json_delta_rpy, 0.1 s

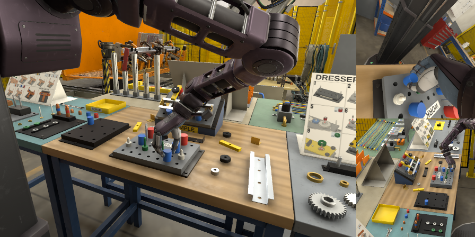R 276 -187 56, -1 2 -100, -70 71 2, 18, tips 12 20 105, 20 51 105, 6 50 105, -9 36 47, -18 35 43. Base. Camera -230 -433 366, 87 36 -34, 39 -92 2

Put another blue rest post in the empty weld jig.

{"arm": {"position": {"x": -0.5, "y": -0.1, "z": -1.6}, "grip": 0.03}}
